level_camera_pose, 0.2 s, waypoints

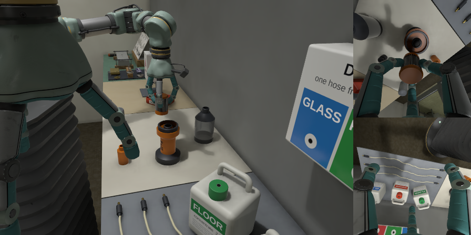R -127 166 212, 0 100 0, 7 0 100, 142, tips 0 -82 147, 71 41 147, -71 41 147. L -47 314 762, 0 100 0, -7 0 -100, 37, tips 0 25 146, 24 -14 146, -23 -14 146. Base. Camera 526, 1 44 90, 100 -2 0
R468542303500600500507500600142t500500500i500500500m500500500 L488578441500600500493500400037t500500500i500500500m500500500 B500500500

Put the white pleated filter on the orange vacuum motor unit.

L493580433500600500493500400022t500477489i472518484m528516484
